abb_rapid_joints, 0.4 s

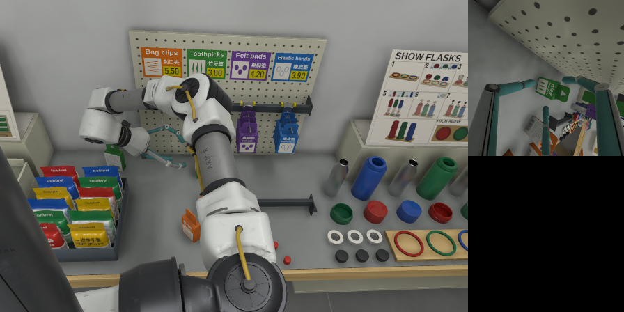R joints 101 5 -128 64 -102 93 -20, 657 -176 90, 21 -72 -66, -27 -69 67, 72, tips 0 -33 199, 40 24 200, -40 23 199. Torso joints 354. Base. Camera -147 -108 925, 66 -21 -72, -22 -97 9
MoveAbsJ [100.6,4.7,-128.2,63.8,-102.0,92.6,-20.2], vmax, fine, tool0;
g_MoveTo 71.7;
Set_thumb [0.0,-33.4,199.4];
Set_index [40.5,23.5,199.7];
Set_middle [-40.4,23.1,199.1];
Set_torso [353.6];
Set_base [0.0,0.0,0.0];

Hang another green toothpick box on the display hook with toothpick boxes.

MoveAbsJ [100.0,5.0,-128.0,64.1,-103.0,92.6,-19.6], vmax, fine, tool0;
g_MoveTo 71.6;
Set_index [40.2,23.6,199.0];
Set_base [-0.1,0.0,0.0];
